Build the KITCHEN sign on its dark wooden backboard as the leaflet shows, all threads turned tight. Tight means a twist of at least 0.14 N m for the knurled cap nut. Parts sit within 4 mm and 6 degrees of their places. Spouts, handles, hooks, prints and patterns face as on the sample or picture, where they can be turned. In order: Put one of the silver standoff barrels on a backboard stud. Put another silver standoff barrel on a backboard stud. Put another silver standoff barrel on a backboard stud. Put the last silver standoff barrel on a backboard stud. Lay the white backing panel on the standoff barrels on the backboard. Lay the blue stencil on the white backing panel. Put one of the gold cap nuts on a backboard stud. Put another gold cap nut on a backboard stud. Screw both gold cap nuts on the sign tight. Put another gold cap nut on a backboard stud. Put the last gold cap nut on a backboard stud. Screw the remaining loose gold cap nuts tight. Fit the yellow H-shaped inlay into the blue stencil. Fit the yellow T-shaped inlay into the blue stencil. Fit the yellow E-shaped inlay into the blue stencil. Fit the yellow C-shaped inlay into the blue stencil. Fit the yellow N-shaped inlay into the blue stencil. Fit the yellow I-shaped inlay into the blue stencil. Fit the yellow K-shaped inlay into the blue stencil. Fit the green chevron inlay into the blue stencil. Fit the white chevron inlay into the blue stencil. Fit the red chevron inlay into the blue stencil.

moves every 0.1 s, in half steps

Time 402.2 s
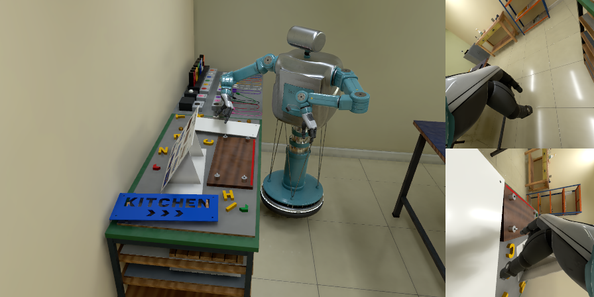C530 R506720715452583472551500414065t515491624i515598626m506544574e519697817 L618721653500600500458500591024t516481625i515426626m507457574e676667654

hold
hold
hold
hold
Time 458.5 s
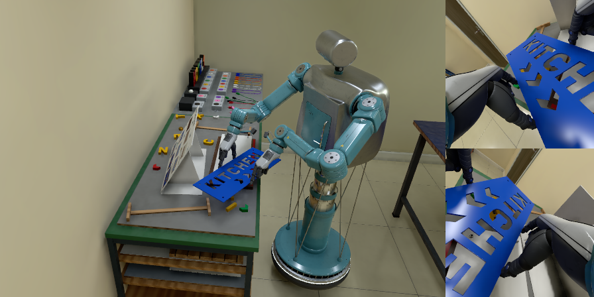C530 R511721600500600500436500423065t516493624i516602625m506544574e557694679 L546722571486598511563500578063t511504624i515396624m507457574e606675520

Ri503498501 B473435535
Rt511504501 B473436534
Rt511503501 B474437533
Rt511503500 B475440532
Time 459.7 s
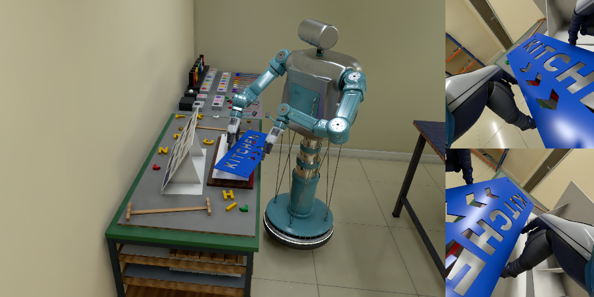C530 R520721641500600500457500410064t515493624i515601625m506544574e544694730 L560722621484598508541500591063t511504623i515396624m507457574e632675589

Rt509503500i504490503 Lt510500501i505496498 B490478512
Rt508503500i504492502 Li505496498 B493484509
Lt510499501 B495489506
Rt508505501
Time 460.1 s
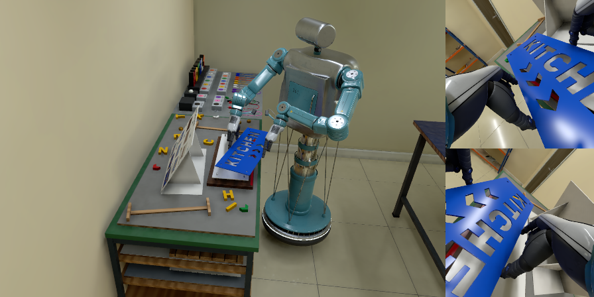C530 R520721645500600500459500409063t515493623i515598626m506544574e541694735 L561722626484598507539500592063t511505623i515397624m507457574e633675597

Lt510499500
Ri504493502 Lt510500500
Rt507504501i504492502 Li506495498
Lt510499501i506495498
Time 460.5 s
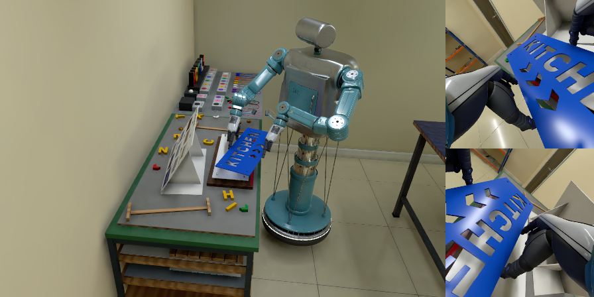C530 R520721644500600500459500409063t515493623i515598626m506544574e541694735 L561722626484598507539499592063t511505623i515396624m507457574e633675597

Ri505492502 Li506495498
Ri505492502
Ri505491502 Li505495498
Lt510499501i505495498
Rt506505501i505491502 Lt510500500i505495498
Ri505491502 Li505494498
Ri505490502
hold
Li505495498
Ri505489502 Li505495498
Li505495498
Ri506490502 Li505495498
Li505495498
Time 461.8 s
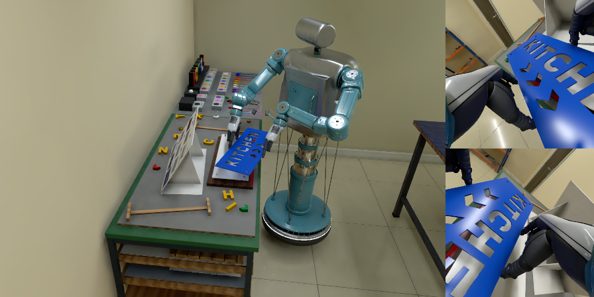C530 R520721644500600500459500409062t515493623i515595626m506544574e541694735 L561722626484598507539499592063t511505623i515396624m507457574e633675597

Li505495498
R502504496500490496500t505504501 L479498512500496504500i505495498
R484508498500484496500 L464504523500488504500i505495498
R464516499500476498500 L447510535500482504500i505495498
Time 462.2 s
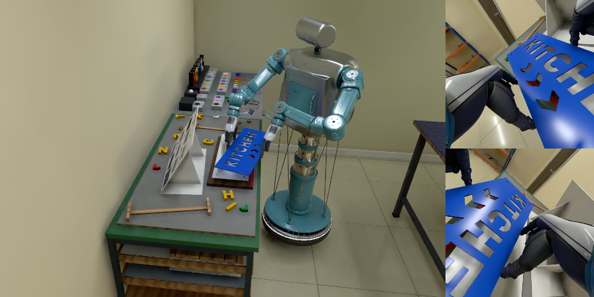C530 R516722645501600500463500407062t515493623i515595626m506544574e540693735 L558724629483598507534499594063t510505623i515396624m507457574e630676600

R452520498500472498500 L436514542498478504500
R448522499500470498500 L432514545498474504500i505494498
R448520499498470498500 L430514545498474504500e427508575
R456518498498472498500 L435512540498478504500e436500570
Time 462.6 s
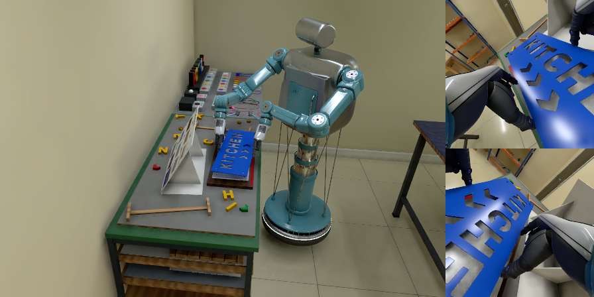C530 R502727645501600500480500402061t515493623i515595626m506544574e536687734 L546728637483598503517500599063t510505623i515396624m507457574e617680613

R468516497500476498500 L443510531498482504500
R486510497500482498500 L462504520500488504500
R504506498 L477498510
Rt504504501
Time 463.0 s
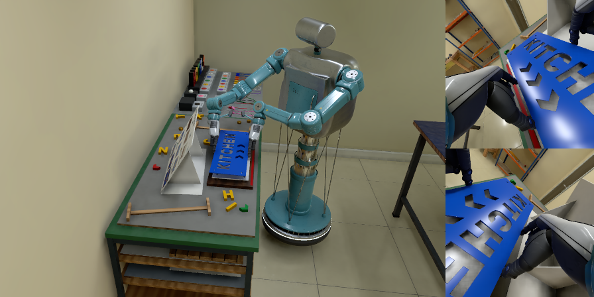C530 R496728645501600499488499401061t515493623i515595626m506544574e535683730 L541730641483599502510499600063t510505623i515396624m507457574e610680622

hold
Li505495498
L490492499498500504500i505495498
Lt511500501i505495498
Ri506491502
hold
hold
Li505494497
hold
hold
Ri506492502 Lt512499500i506493497
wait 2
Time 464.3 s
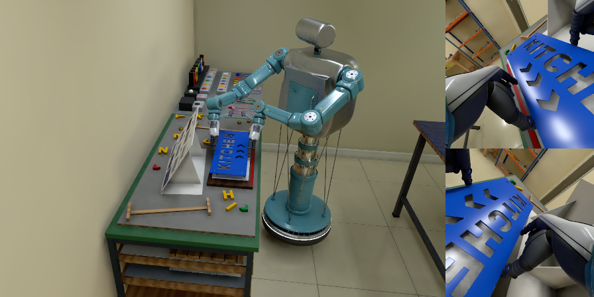C530 R496728645500600499488499401061t514493623i515596627m506544574e535683730 L541730641483598502510500600064t511505623i515396624m507457574e610680622

Ri507492502
Ri507493501 Lt511500501
R522502496502494496500 L494494499
R528504493i507494501 L500494500500498502500t510499501
R529508493501494494500i507492502 L504496500
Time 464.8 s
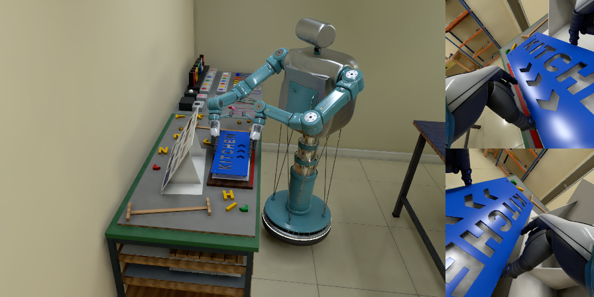C530 R498729645501600500488500401061t514494624i516596626m506544574e535683730 L542730641483599502509499600064t511505623i515396624m507457574e611681621

R528510495i506491503 L502498500
R522510496500494496500 L496500498498500502500t511499501
R518510496i506492502 L492502499
R516512497i506493501 L492506501
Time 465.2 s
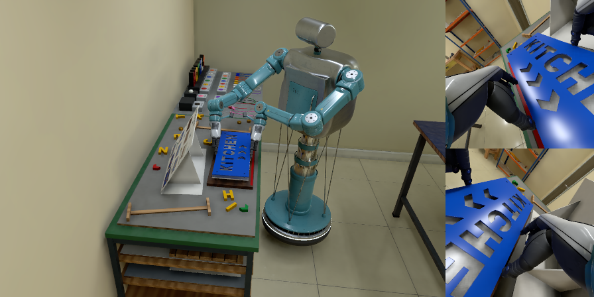C530 R499731645502600499489500401061t514494624i516595627m506544574e535684730 L543731640484599502508500600064t511506623i515396624m507457574e611681621

R516514497i506495501 L492508501
R516512499i506496501
R516508499
hold
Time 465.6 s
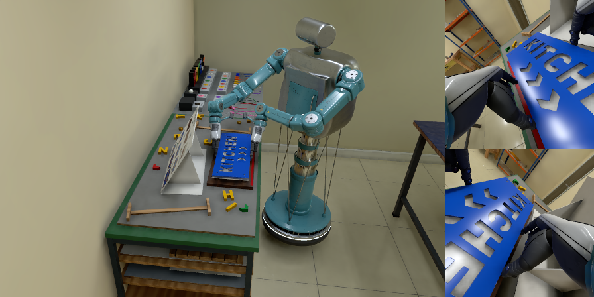C530 R499732645502600500489500401061t515494624i516597626m506544574e536685730 L544732640484599502508500600064t511505624i516396624m507457574e612682621

Li505494497
Ri505495501 Li504495497
hold
Ri505494501
hold
L490496501
R514504499i505493502 L490498501
R514506499 L490500501
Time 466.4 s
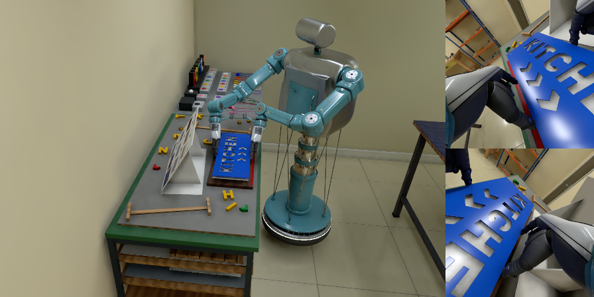C530 R499732645502600500489500401061t515494624i516596626m506544574e536685730 L544733640484599502508500600064t511505624i516396624m507457574e612682621

R516510499i505492502 L490502501i504495498
R516512497i505491502 L490504501
hold
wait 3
Li503495498
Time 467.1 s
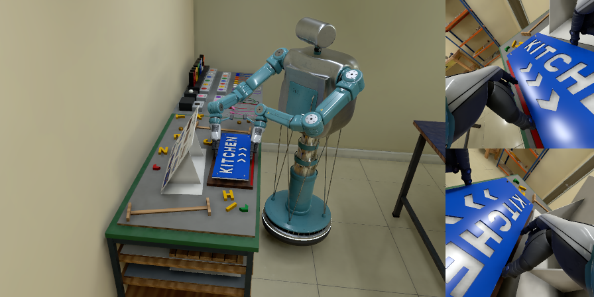C530 R499733645502600499489500401060t515494624i516595627m506544574e536685729 L544734640484599502509500600064t511505623i515396624m507457574e612683622

hold
L490498499
R516504497i505493501 L490498497
L490498499t511499500
R516506499502494498500 L490498503
R514506501i505491502 L490496505
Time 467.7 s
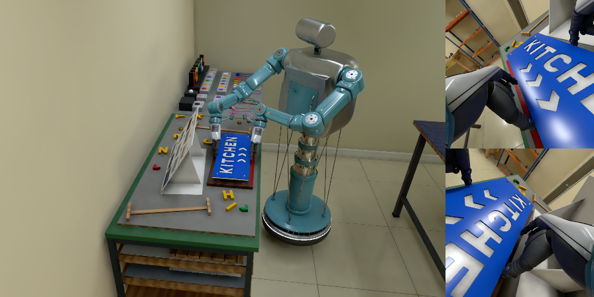C530 R499733645502600500489500401060t515494624i515595626m506544574e536685729 L544734640484599502509500600064t511505623i515396624m507457574e612683622

R514504503500496498500 Lt511499501i504495498
Ri505490502 L490498501i504495498
R514506499i505491502 Lt511500501i504495498
Ri505492502 L490498499
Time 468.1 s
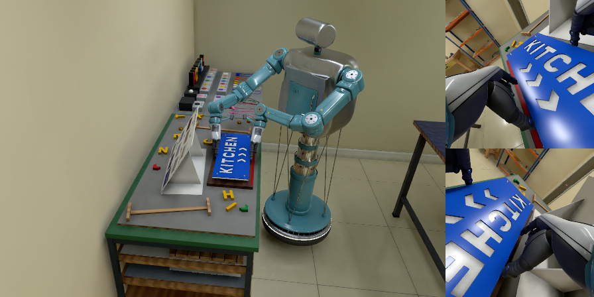C530 R499733645502600499489499401060t515494624i515595627m506544574e536685730 L544734640484599502509500600064t510505623i515396624m507457574e612683622

hold
Ri505493501
hold
Ri505494501
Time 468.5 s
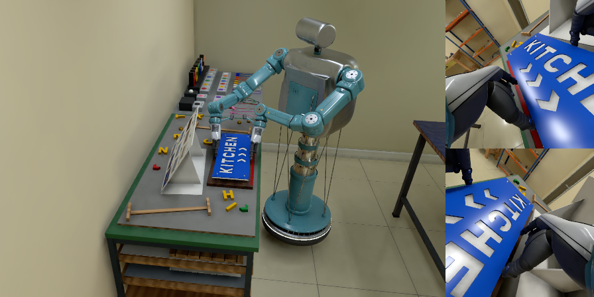C530 R499733645502600499489499401060t515494624i515595626m506544574e536685730 L543734640484599502508500600064t510506623i515396624m507457574e612683622

Ri505492502 Li505495498
Ri505491502
Ri505491502 Li505495498
Ri505493501 Li505495498
R514504501 L490498505i505495498
R514504503 Li505495498
R514504501 L490498501500502502500i505495498
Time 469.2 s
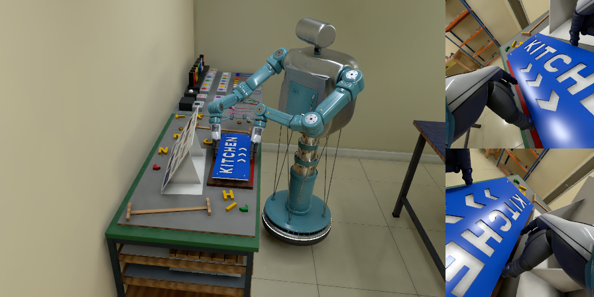C530 R499733645502600499489500401060t515495624i515596626m506544574e536685730 L544734640484599502508500600064t510505623i515396624m507457574e612683622

R514504497502498496500 L490498497i505495498
R513504493502496496500i505492502
R515504493500492498500i505491502 L492496501498498504500i505495498
R516504497500494498500 Li505495498
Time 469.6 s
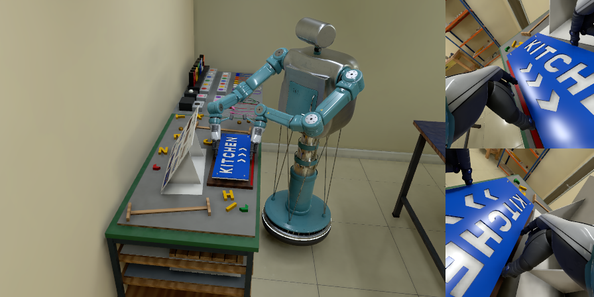C530 R499734645502600499490500401060t515494624i515594627m506544574e536685729 L544734640484599501508500600064t510506623i515396624m507457574e612683622

R514504501 L490496503500500502500i505495498
Li505495498
Li505495498
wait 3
Li504495498
Li504495498
Li504495498
Li504495498
Li504495498
Li504495498
Li504495498
Li504495498
Li504495498
Li504495498
Lt512499500
hold
R512504499i506492502 L492496501i504494497
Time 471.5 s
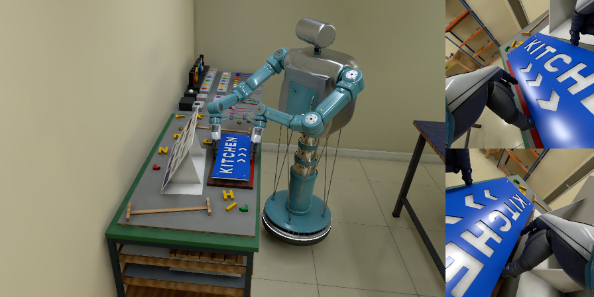C530 R499734645503600499489500401060t515494624i515594627m506544574e536685729 L544734640484599502509500600063t511505623i515396624m507457574e612683622

R506504499t504498499i506497501 L500496500t511503500i504491496
R498502500 L508496499t511503500i504490496
R490500501i505498500 L516496499i503491496
R484494503i503499500 L520490498t507501500i501492496
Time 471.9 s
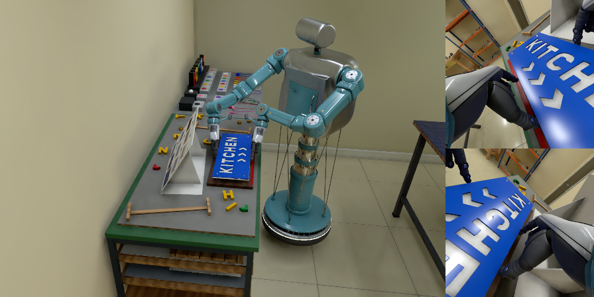C530 R497734645504600500490500400061t518493623i520593627m506544574e536683728 L546733640483599502509500600068t519507623i519390622m507457574e614683620

R484476503t498496500i503500500 L518472498i498500500e504490482
R486462501t497495500i498507499 L514462499t499503500i497503501e501484484
R492472501i495511497 L508472497t495505500i497504501
Ri494510497 Li498503501
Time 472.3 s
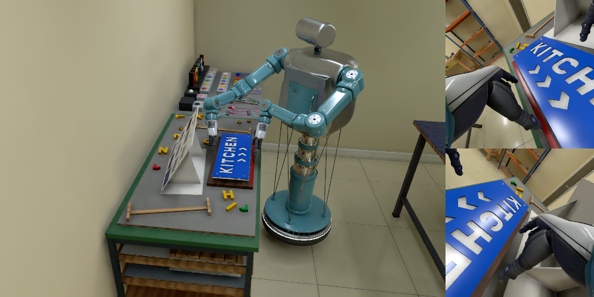C530 R495728645504600500491500400070t516488623i518601625m506544574e534680727 L548727640483598502509500600071t518511623i516394623m507457574e614681617

R500500502i496506498 L500500500
hold
Ri500501500 Lt499500500
hold
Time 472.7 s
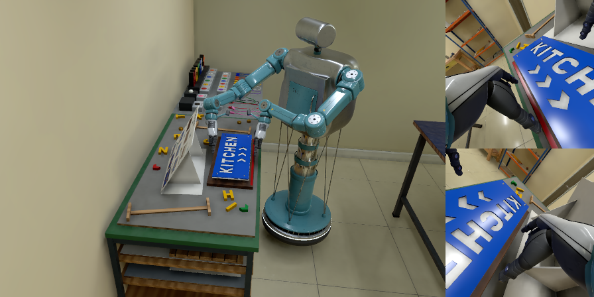C530 R495728645504600500491500400072t516488623i515605624m506544574e534680727 L548727640483598502508500600072t516512623i515394624m507457574e614681617

L486502501
L462506502
L454510500
L466516501
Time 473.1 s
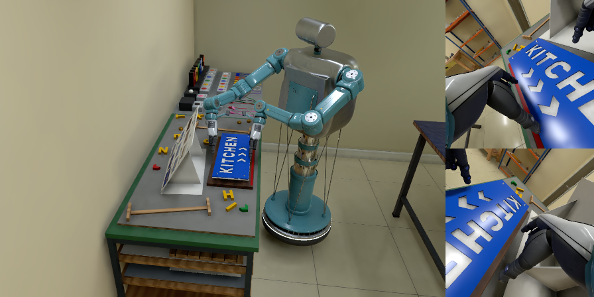C530 R495728645504600500491500400072t516488623i516605624m506544574e534680727 L541729640483599502508500600072t515512623i515394624m507457574e611680621

L482516504
L495512507
L501508508
L501506508
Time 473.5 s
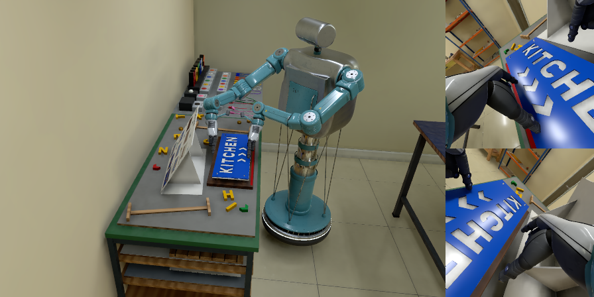C530 R495728645504600500491500400072t516488623i516605624m506544574e534680727 L540731641483598502508500600072t515512623i515394623m507457574e610681623

hold
Lt500501500
Li500502501
hold
Lt500502500
Lt500502499
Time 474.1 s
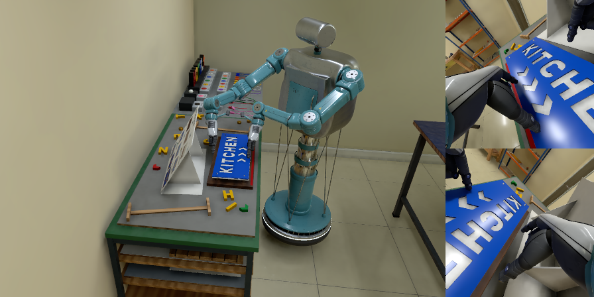C530 R495728645504600500491500400072t516488623i516605624m506544574e534680727 L540731641483598502508500600071t515511623i515394623m507457574e610681624

L502504504
L503504508t500502499
L501504510
L501504510t499503499i500503501
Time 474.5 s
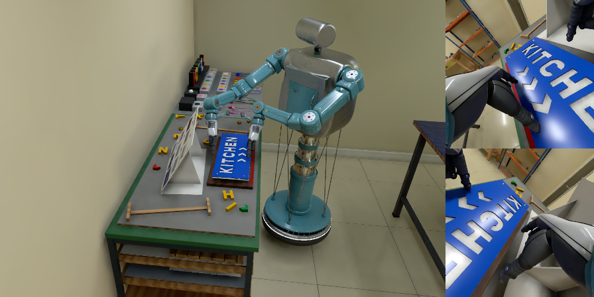C530 R495728645504600500491500400072t516488623i516605624m506544574e534680727 L540731642483598502508500600071t515511623i515393623m507457574e610681624

hold
hold
hold
L496498500498500500500
L487490495496500500500t499503499
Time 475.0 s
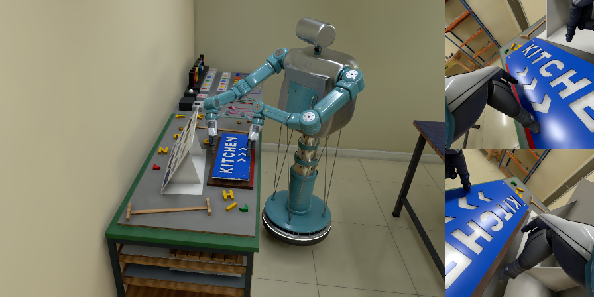C530 R495728645504600500491500400072t516488623i516605624m506544574e534680727 L540731642482598501508501600072t515513623i515395624m507457574e609681624

L468488483492500501500t500503499
L455492470492500501500t501500500i500499500e473468511
L466502477494500501500t500498501e476470506
L487510491t500498501e488484503
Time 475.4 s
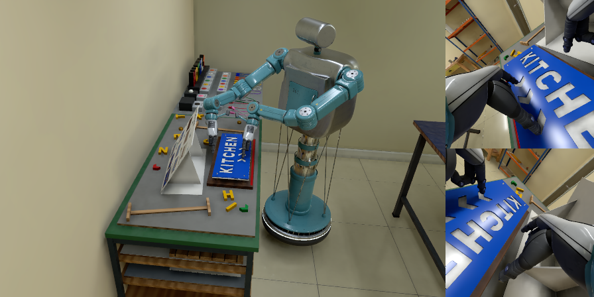C530 R495728645504600500491500400072t516488623i516605624m506544574e534680727 L533730638482598496508505600072t515513623i515395624m507457574e605676626

L500510504i500499500
L501504506
L501504508
L501504508
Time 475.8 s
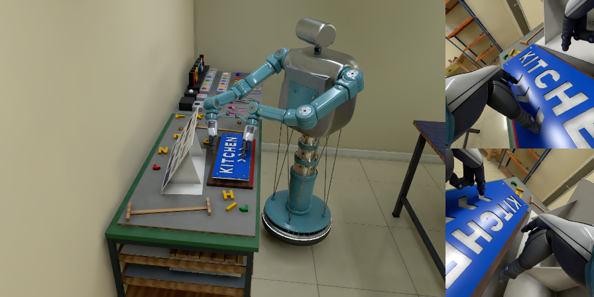C530 R495728645504600500491500400072t516488623i516605624m506544574e534680727 L533731639482598497508505600072t515512623i515394624m507457574e605676627

hold
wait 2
L502502504
hold
L503500506t500501500
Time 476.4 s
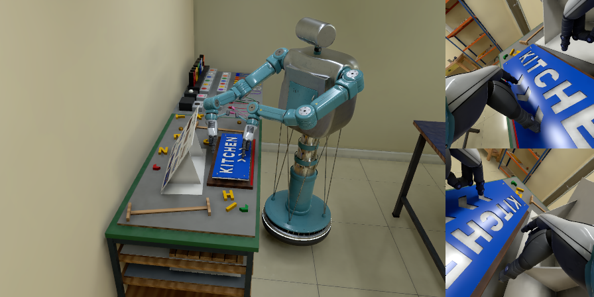C530 R495728645504600500491500400072t516488623i516605624m506544574e534680727 L533731640482598497508505600071t515511623i515394624m507457574e605676627

Lt500502499
L500502504
Lt500503499
hold
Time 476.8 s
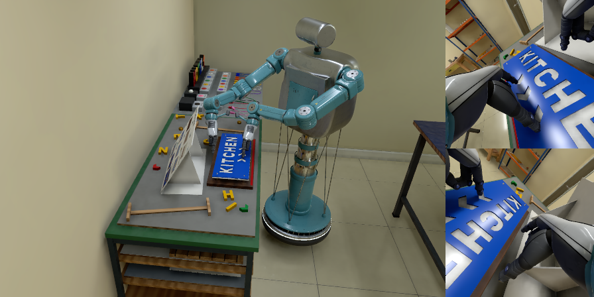C530 R495728645504600500491500400072t516488623i516605624m506544574e534680727 L533731640482598496508505600070t516510624i515394624m507457574e604676627

Lt499504499
hold
Lt499505498
hold
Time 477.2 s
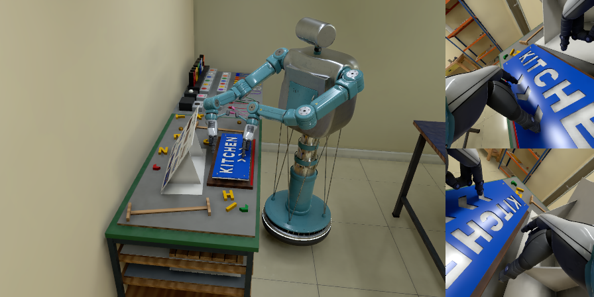C530 R495728645504600500491500400072t516488623i516605624m506544574e534680727 L533731640482598497508505600071t515511623i515394624m507457574e604676627

hold
hold
hold
hold
R502504502500504502500t500504501 L514492499502500500500t499497501i500504501
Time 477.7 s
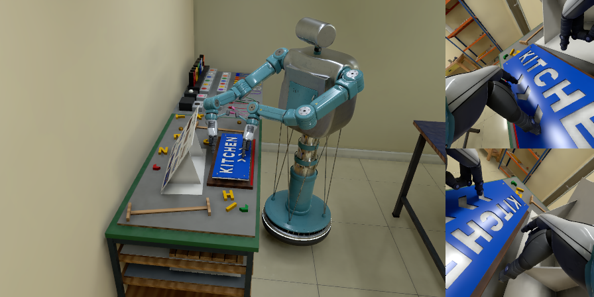C530 R495728645504600500491500400072t516488623i516605624m506544574e534680727 L533731640482598497508505600074t515514622i515394624m507457574e604676627

R506506501500506504500t500508502i500496501m500500499 L530484497506500499500t499495501
R508512501500506504500t500503501i500498501m499500500 L556488495506504501500t500495502
R508514497i499498501m499500500 L572498493506508503500
R508516497t499498500m500500501 L556512495504506502500
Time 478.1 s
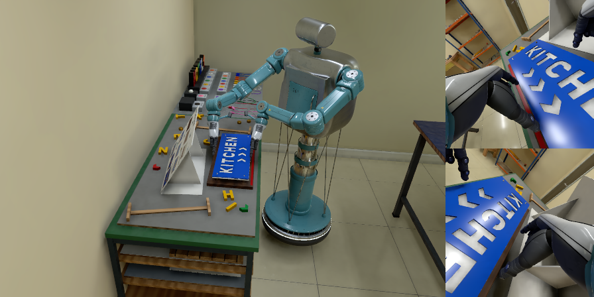C530 R496730645501600500487500401066t516492624i515601625m506544574e535683729 L544729640481598501511501599067t515510624i515398625m507457574e612679618

R506516499i500501500 L526520498
R504514502 L502520502e502502498
R502510500 L494514501
R502504498 L494506499
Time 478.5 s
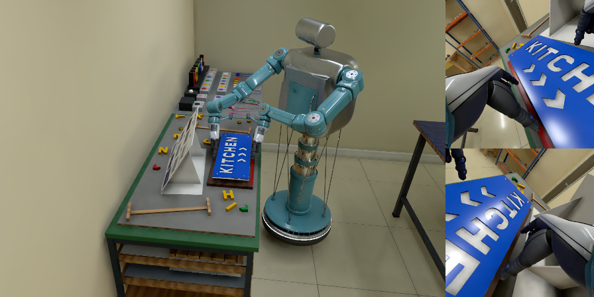C530 R497733645501600500488500401066t515491624i515601625m506544575e536684729 L546733639481598502512500599066t515509624i515398625m507457574e613680617

hold
hold
hold
R508500499 L492502501
R516500499 L486502501500502500500
